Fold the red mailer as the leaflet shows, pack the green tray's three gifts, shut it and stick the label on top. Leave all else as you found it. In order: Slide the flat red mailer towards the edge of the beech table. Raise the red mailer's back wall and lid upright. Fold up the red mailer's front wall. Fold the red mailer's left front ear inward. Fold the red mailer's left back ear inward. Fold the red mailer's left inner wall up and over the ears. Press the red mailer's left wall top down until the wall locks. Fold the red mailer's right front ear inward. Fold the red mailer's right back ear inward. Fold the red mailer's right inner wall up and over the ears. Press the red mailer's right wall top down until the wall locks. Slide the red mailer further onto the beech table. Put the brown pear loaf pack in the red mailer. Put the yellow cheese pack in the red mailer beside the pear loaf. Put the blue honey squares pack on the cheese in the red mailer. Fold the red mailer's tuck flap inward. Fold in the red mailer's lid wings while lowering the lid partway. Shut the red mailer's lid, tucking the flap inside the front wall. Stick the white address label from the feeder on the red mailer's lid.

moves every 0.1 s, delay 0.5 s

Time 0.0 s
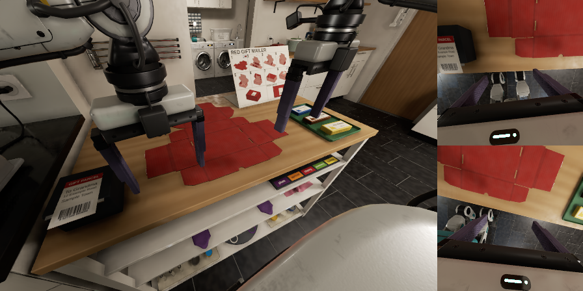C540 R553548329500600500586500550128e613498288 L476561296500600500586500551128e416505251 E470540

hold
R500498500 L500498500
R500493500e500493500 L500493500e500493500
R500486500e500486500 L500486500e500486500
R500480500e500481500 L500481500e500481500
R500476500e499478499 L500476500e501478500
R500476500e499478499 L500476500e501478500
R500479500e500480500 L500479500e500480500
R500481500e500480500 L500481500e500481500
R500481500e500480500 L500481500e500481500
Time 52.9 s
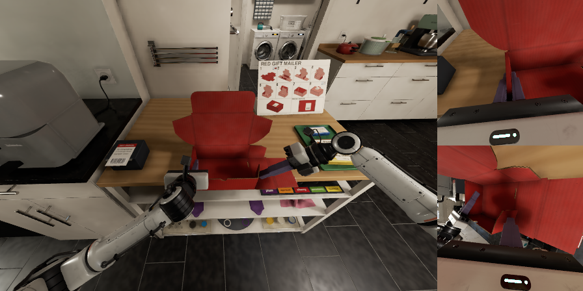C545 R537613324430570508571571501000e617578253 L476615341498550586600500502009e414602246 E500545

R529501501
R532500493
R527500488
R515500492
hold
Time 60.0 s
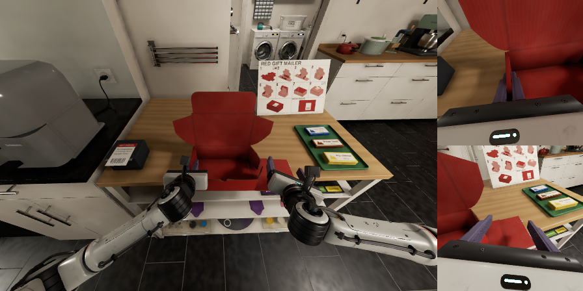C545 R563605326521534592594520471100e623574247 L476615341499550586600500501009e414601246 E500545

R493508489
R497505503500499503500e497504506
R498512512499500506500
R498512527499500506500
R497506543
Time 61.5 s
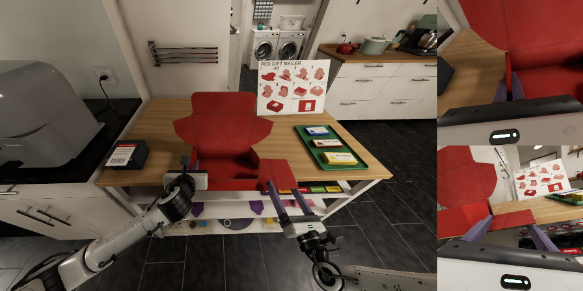C545 R560618320483500599593532516100e628571238 L476615341499550586600500501009e414601246 E500545

R498499533e493503514
R499500513
R489499502497500496500
R472498499495500490460
R467496499494499486460
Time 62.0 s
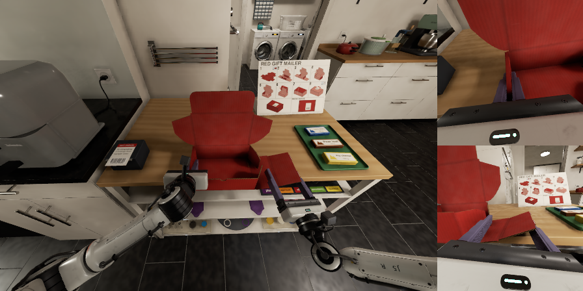C545 R560613335484499599597519516100e626570245 L476615341499550586600499502009e414602246 E500545

R476495499494498484460
R484495499494497483500
R488495499494496484460
R489496499495496484490e500491511
R491497499495497484490e498491513
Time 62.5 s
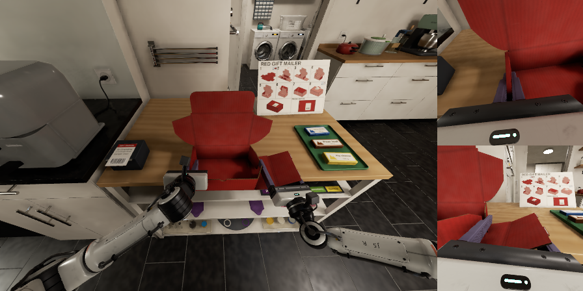C545 R551612341484506599598510515100e623572250 L476615341499550586600500501009e414602246 E500545

R488498499493496485486
R485501499491494486500
R487502498493494491500
R493501499497497496500
hold
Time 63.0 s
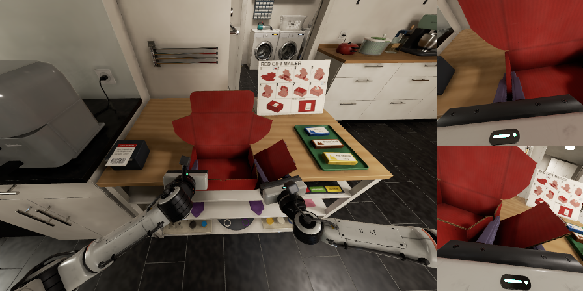C545 R544610340483521596596481521044e622569255 L476615341499550586600500501009e414601246 E500545

hold
hold
hold
R506500499502501507538
R512499498503503513500
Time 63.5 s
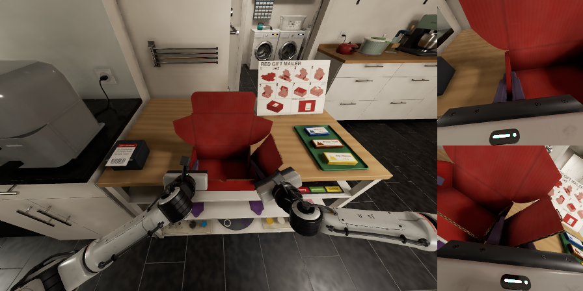C545 R539610340482534592590467530032e621566260 L476615341499550586600500501009e414602246 E500545

R514498498503504514500
R514498497504504514500
R516498491506503514500
R516499482507502514500
R515499476508501513500
R515498473509501512500e508498481
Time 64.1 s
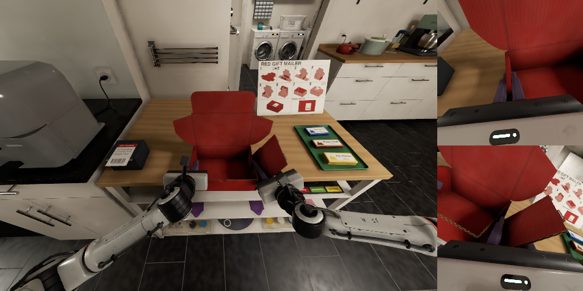C545 R542610339481530593594478526032e624567254 L476615340500550586600499501009e414601246 E500545

R516496468509500506500e509494482
R515494463508499500500e510491480
R516493459508499495500e512487478
R515492461507499493500e509487481
R509495476505499495500e506491489
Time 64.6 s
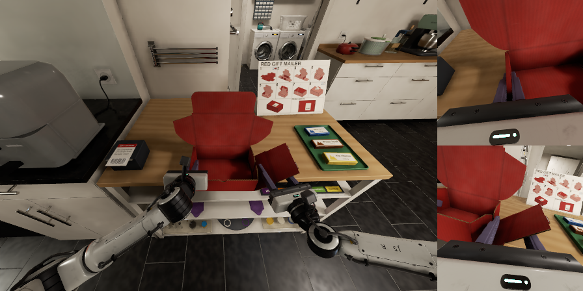C545 R550609330479513597598501521070e629567243 L476615341499550586600500501009e414601246 E500545

R503500493503499496460e501498498
R502508499503500487460
R504515499506501475460
R505519497507500470500
R505520497507500470460
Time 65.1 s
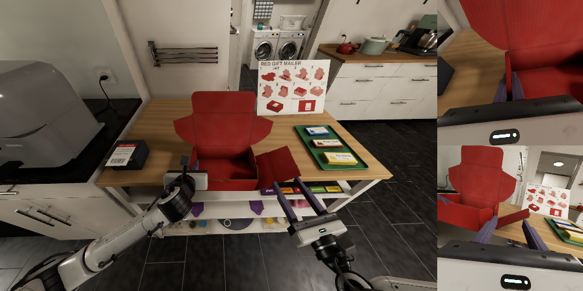C545 R559605310477501597597494523070e634560233 L476615341499550586600500501009e414602246 E500545

R504519497507501470464
R504517498506501472500
R503511499503500483500
R501504502
R500498516500502500500
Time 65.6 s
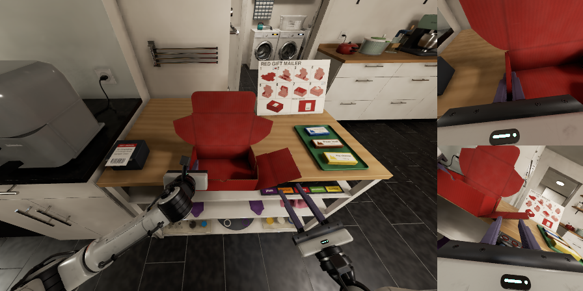C545 R561612309476499597587456521030e633564233 L476615341499550586600500501009e414601246 E500545

R500495532500505500500e495505514
R500494538500506500500
R500494536499505500500
R500497522499503500500
hold
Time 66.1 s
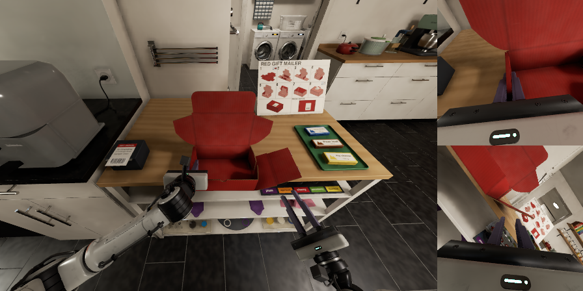C545 R562618309477500597569429516028e631567234 L476615341499550586600500501009e414601246 E500545

hold
hold
R496490507500503501500
R492481515500506500500
R487478515500507500500
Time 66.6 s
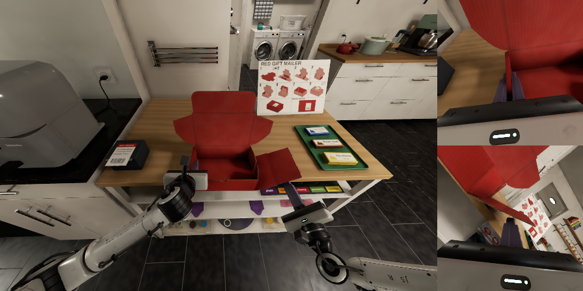C545 R562615325485500599570429511000e629569240 L476615340499550586600500501009e414601246 E500545

R482479511500507500500
R477479506500506500500
R473479502500504500500e482516517
R472477501500502500500e482513517
R472476502e482512516
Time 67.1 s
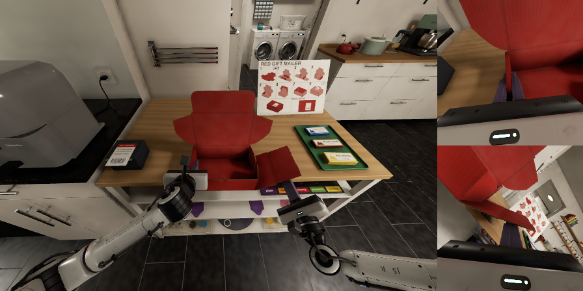C545 R559609330492500600571429505000e626571243 L476615341499550586600499501009e414602246 E500545

R472478503e481512516
R471482504501500500500e478513516
R470486505e475514516
R470491505500499500500e475512515
R470501509500494496500e485504513
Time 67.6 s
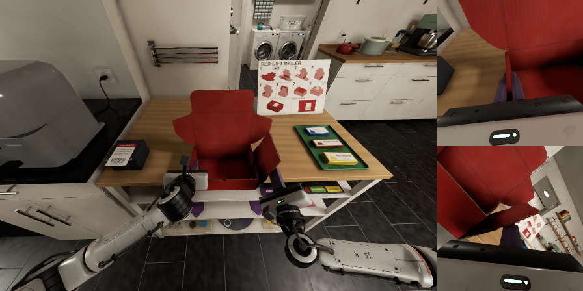C545 R545596331499500600571429501000e617579251 L476615341500551586600499501009e414601246 E500545

R472510514500490492500e494497511
R477518517500489492500e500494509
R482521518499490496500
R491518513495494504500
R498512507491498511500
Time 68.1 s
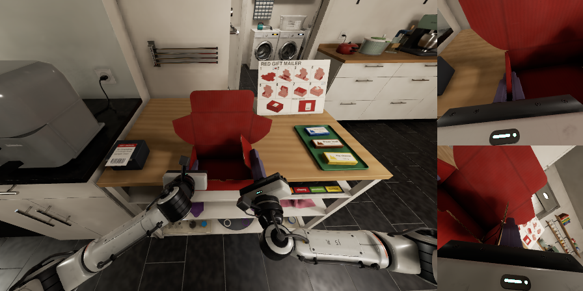C545 R528591335496499600569427503000e606585260 L476615341499550586600500501009e414601246 E500545

R500510505489499513500
R501509505489500513540
R508502504493504512540
R515494503497507511540
R518491503498508511540
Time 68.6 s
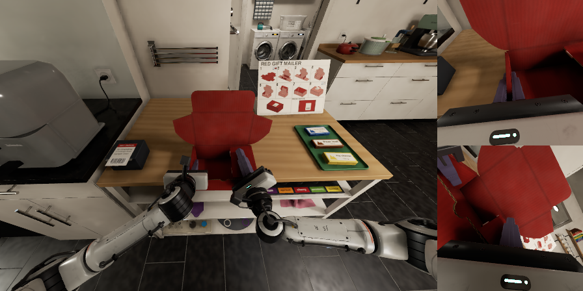C545 R520599342482506598568429517000e606583263 L476615341499550586600500502009e414602246 E500545

R516493502498508512540e501500499
R510500500495508513534
R504507498492508513500
R501511496491508514500
R501512495491508514500
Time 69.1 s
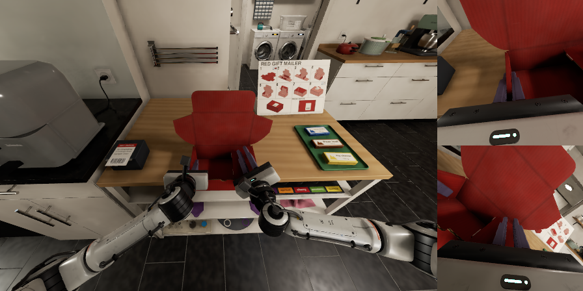C545 R525598344487514598584448518038e607583261 L476615341499550586600500502009e414602246 E500545

R502513495491507514500
R502513495490507513500
R503516494487506511500
R504518494485505509500
R505519493484504507500e501497503
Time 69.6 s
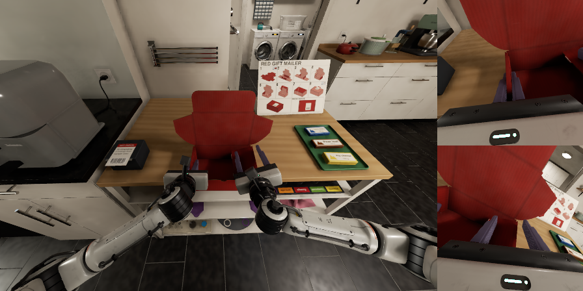C545 R528601343497525597596475510072e604587260 L476615341499550586600500501009e414602246 E500545

R505518492484503506460
R505512495489502504460
R505506498495501501460
R505502500498500500460
R506501501499500500460
